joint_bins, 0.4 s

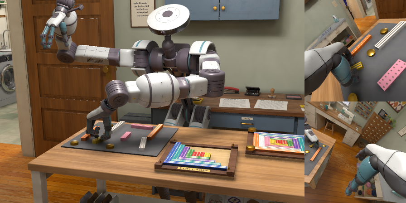R joints 131 70 -51 110 -96 103 -144, 632 -406 1258, 0 0 -100, 100 0 0, 119, tips 21 -14 152, 30 130 154, 6 130 155. L joints 119 26 -86 68 118 -67 -59, 854 -6 877, 0 -3 -100, 8 100 -3, 6, tips 24 -38 133, 27 -75 135, 9 -54 93. Torso joints 333. Base. Camera 2043 883 1383, -86 -45 -23, -46 89 -1

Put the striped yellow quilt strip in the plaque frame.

128 128 128 128 128 128 128 255 128 128 128 128 128 128 128 128 128 128 128 128 128 128 128 128 0 129 125 127 129 131 127 128 128 124 128 128 128 128
